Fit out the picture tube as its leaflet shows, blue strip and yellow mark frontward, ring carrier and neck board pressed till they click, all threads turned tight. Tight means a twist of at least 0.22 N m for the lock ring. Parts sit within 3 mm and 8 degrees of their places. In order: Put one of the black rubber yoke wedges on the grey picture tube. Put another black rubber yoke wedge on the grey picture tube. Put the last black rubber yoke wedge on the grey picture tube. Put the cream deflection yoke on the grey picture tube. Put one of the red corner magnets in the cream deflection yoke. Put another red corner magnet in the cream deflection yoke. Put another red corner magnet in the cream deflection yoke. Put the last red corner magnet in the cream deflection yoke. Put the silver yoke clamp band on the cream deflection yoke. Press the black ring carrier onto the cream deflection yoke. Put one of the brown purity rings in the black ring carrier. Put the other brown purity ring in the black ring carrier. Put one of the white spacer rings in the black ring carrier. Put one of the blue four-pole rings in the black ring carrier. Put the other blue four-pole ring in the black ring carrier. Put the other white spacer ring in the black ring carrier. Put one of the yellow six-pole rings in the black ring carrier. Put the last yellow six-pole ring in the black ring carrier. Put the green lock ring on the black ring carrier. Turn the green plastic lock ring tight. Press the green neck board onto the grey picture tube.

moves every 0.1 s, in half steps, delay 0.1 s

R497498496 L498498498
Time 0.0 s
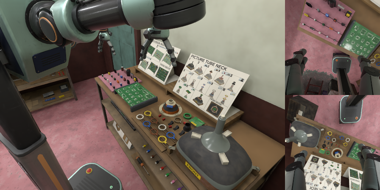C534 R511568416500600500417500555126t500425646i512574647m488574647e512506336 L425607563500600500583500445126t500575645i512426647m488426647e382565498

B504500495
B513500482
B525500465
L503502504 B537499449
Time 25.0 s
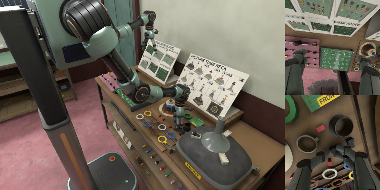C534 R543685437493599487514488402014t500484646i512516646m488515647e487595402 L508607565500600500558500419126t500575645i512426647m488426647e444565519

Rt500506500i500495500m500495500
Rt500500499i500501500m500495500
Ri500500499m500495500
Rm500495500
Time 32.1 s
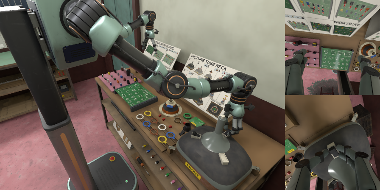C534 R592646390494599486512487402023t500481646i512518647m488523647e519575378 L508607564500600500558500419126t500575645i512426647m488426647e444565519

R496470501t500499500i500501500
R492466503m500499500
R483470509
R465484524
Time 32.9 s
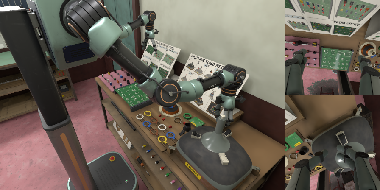C534 R582641398494599486512487402022t500480646i512519647m488519647e511583376 L508607564500600500558500419126t500575645i512426647m488426647e444565519

R422526573
R426538568
R429548564
R434562557
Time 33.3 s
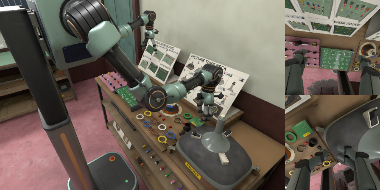C534 R566647414494599487513488402022t500480646i512519647m488519647e500591382 L508607564500600500558500419126t500575645i512426647m488426647e444565519

R437574548500498500500
R445584535
R455588525
R468580515502500500500
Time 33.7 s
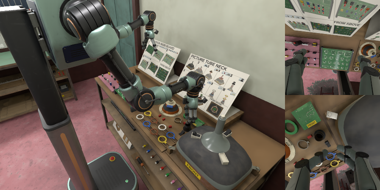C534 R554662424494599487514488402022t500480646i512519647m488519647e490596389 L508607565500600500558500419126t500575645i512426647m488426647e444565519

R481560507
R490536502
hold
R500500498
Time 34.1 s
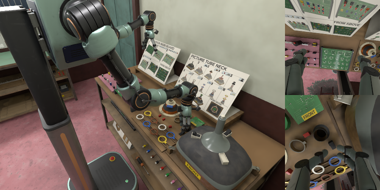C534 R549676426494599487514488402022t500480646i512519647m488519647e487597393 L508607565500600500558500419126t500575645i512426647m488426647e444565519

hold
hold
R500512500
R502534500
R500542500
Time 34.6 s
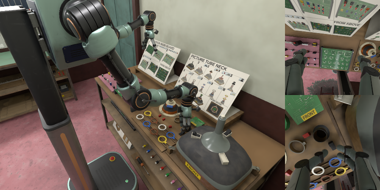C534 R549677426494599487514488402022t500480646i512519647m488519647e488597393 L508607564500600500558500419126t500575645i512426647m488426647e444565519

R500534500
R498520498
hold
hold
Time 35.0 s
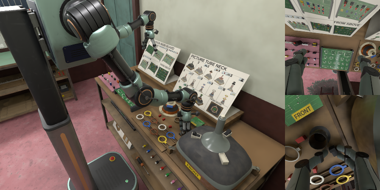C534 R550685426494599487514488402022t500480646i512519647m488519647e490595395 L508607565500600500558500419126t500575645i512426647m488426647e444565519

R498498498t500502500i500497500m500498500
Rt500506500i500494500m500495500
Rm500495500
Rt500506500i500494500m500495500
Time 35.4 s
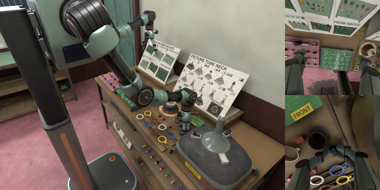C534 R550685426494599487514488402018t500482646i512517647m488517647e490595395 L508607564500600500558500419126t500575645i512426647m488426647e444565519

Rt500506500i500494500m500495500
Rt500500499i500499500m500494500
Ri500499499m500494500
Rt500500499m500494500
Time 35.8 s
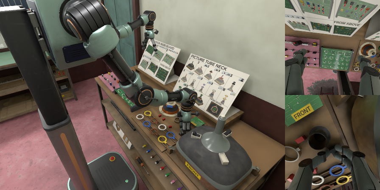C534 R550685426494599487514488402010t500486646i512514648m488511647e490595395 L508607565500600500558500419126t500575645i512426647m488426647e444565519

Ri500497499m500496500
Rt500505498i500495498m500497498
Rt500506498i500494498m500497498
Rt500506498
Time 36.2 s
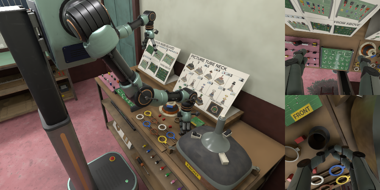C534 R550685426494599487514488402008t500485646i512512647m488508647e490595395 L508607564500600500558500419126t500575645i512426647m488426647e444565519

R498498500
hold
hold
R498482500
R498464500500496500500
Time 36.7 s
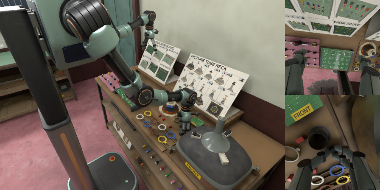C534 R550685426494599487514488402007t500486645i512513647m488506646e490595395 L508607565500600500558500419126t500575645i512426647m488426647e444565519

R500442498498478500500
R501428496498458500500
R501430496498442500500
R499442496496434499500
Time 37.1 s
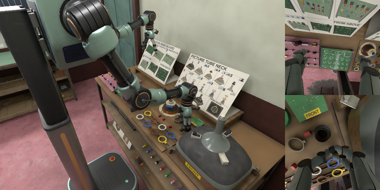C534 R550674426496599486528488405007t500486645i512513647m488506646e487597393 L508607565500600500558500419126t500575645i512426647m488426647e444565519

R480456501496430499500
R458464501496426499500
R446460494496416499500
R449450484497410496500
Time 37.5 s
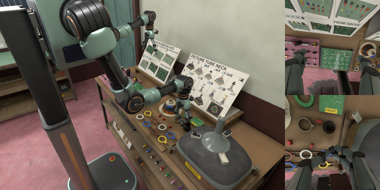C534 R547664426505599484571485431006t500486645i512513647m488506646e478600390 L508607565500600500558500419126t500575645i512426647m488426647e444565519

R459446470497408496500
R471446458497406496500
R486450448497406496500
R497454442499406496500
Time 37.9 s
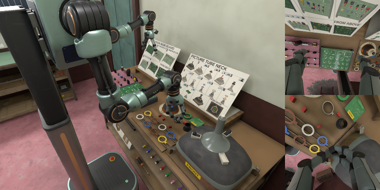C534 R538653421517598489598482490006t500486645i512513647m488506646e464603380 L508607565500600500558500419126t500575645i512426647m488426647e444565519

R506460438501408496500
R512464435501408496500
R517468439502412498500
R519472442502416498500
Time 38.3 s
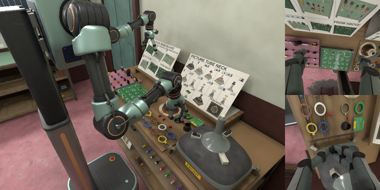C534 R539645409523597503582479553006t500486645i512513647m488506646e468596352 L508607564500600500558500419126t500575645i512426647m488426647e444565519

R524478446502422498500
R526480445504422497500
R526482445504424499500
R528484445504424499500
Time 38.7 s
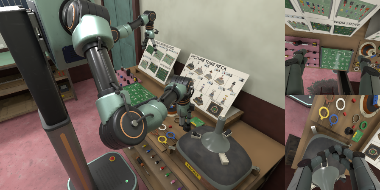C534 R544640397518597517538477589006t500486645i512513647m488506646e484573325 L508607564500600500558500419126t500575645i512426647m488426647e444565519

R530486447504424499500
R530486449504424499500
R531486451504426499500
R529488453504430499500
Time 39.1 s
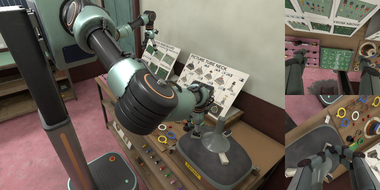C534 R551638386506596527486474596006t500486645i512513647m488506646e498547317 L508607564500600500558500419126t500575645i512426647m488426647e444565519

R531490453504428499500
R529492453502426502500
R533494450502422502500
R536496448502418502500
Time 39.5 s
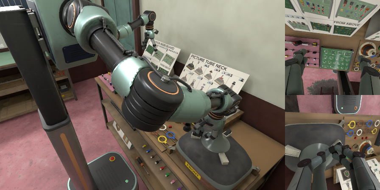C534 R558636376491595529440472575006t500486645i512513647m488506646e500551320 L508607564500600500558500419126t500575645i512426647m488426647e444565519

R542498443502426502500
R549500436500452500500
R552504431498478500500
R548508434
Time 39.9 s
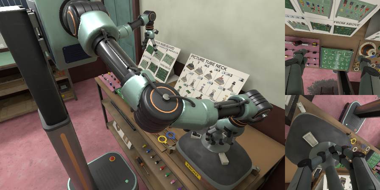C534 R567636364477594523413469538006t500486645i512513647m488506646e504564331 L508607564500600500558500419126t500575645i512426647m488426647e444565519

R533516452
R516522473t500503499i500493498
R505522491
hold
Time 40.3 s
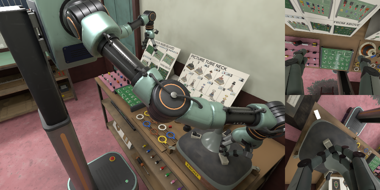C534 R575640354475594523412468535006t500486645i512513647m488506646e511566340 L508607564500600500558500419126t500575645i512426647m488426647e444565519

hold
R496498499
hold
hold
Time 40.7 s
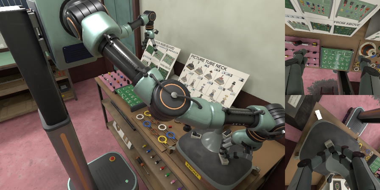C534 R575642353476595522412469536007t500486645i512512647m488506646e511567341 L508607564500600500558500419126t500575645i512426647m488426647e444565519

R496504501
R496512501500502500500
R496514501
R498512500
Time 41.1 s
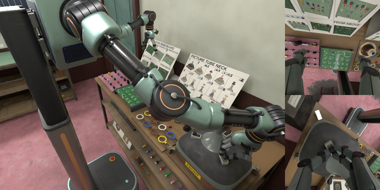C534 R575643353476595522412469536007t500486645i512512647m488506646e511567342 L508607564500600500558500419126t500575645i512426647m488426647e444565519

R500508498
R500504498500500498500
R498502498494500491500
R496500499491500483500
